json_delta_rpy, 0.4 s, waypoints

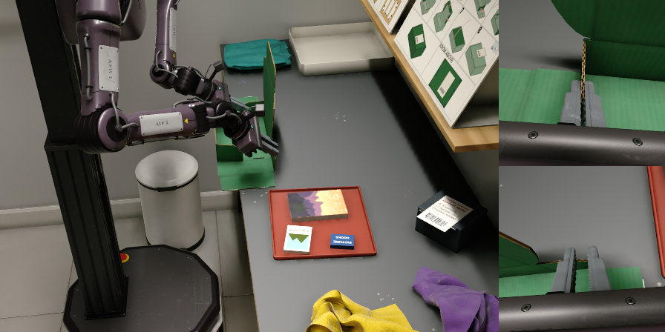R 434 -125 885, 68 22 -70, 1 -96 -29, 13. L 386 172 840, 84 3 -54, 3 -100 -2, 2. Base. Camera 277 -1600 1870, 5 82 -57, 100 -9 -4

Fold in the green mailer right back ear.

{"right": {"position": {"x": 37.2, "y": 15.9, "z": -30.6}, "rotation": {"roll": -0.1, "pitch": 0.1, "yaw": 0.1}}, "left": {"position": {"x": -1.5, "y": -0.3, "z": -7.3}, "rotation": {"roll": 0.8, "pitch": -0.6, "yaw": -0.3}, "grip": 0.00}, "base": {"forward": -0.2, "left": -0.3, "turn_left": 0.0}}
